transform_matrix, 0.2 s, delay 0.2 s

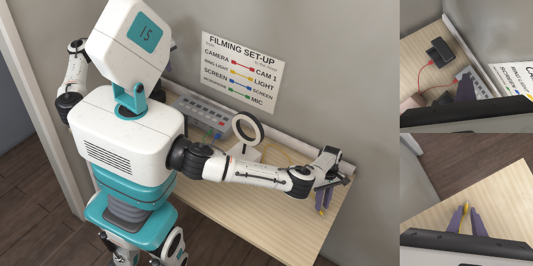R 385 -644 818, -17 -17 -97, -72 69 0, 26. L 608 201 1060, 35 -3 -94, 77 -56 30, 0. Base. Camera -553 -539 2049, 62 30 -72, 46 -89 2
right matrix: -0.673 -0.719 -0.172 0.385 -0.698 0.695 -0.173 -0.644 0.244 0.003 -0.970 0.818; gripper: 0.026
left matrix: 0.532 0.773 0.347 0.608 0.830 -0.557 -0.031 0.201 0.170 0.304 -0.937 1.060; gripper: 0.000
base: 0.000 0.000 0.000

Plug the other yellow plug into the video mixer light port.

right matrix: -0.673 -0.720 -0.170 0.384 -0.699 0.694 -0.174 -0.645 0.243 0.002 -0.970 0.798
left matrix: 0.532 0.772 0.347 0.608 0.830 -0.557 -0.031 0.201 0.170 0.304 -0.937 1.060
